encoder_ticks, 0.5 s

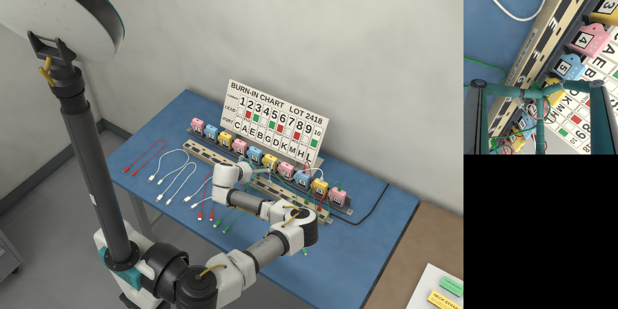R joints 81 18 -109 102 24 -78 101, 701 44 840, 73 -3 -68, 68 4 73, 0, tips 0 -3 164, 7 3 167, -7 3 167. Torso joints 317. Base. Camera -284 -604 2300, 51 41 -75, 59 -81 -4
2973,2256,813,3212,2322,1159,3198,0,0,-3,164,7,3,167,-7,3,167,317,0,0,2048

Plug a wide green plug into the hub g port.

2962,2242,841,3188,2365,1136,3219,0,0,2,162,-2,-2,162,3,-1,161,317,0,0,2048
